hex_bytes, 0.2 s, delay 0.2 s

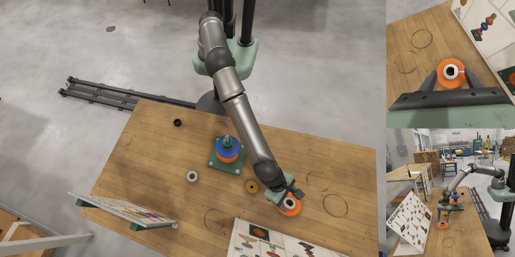R 231 799 60, 45 81 -37, -64 0 -77, 68. Base. Camera 1632, -15 89 43, 99 16 0

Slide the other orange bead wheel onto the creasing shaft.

7ED80084E8177FA7EABF2800800800
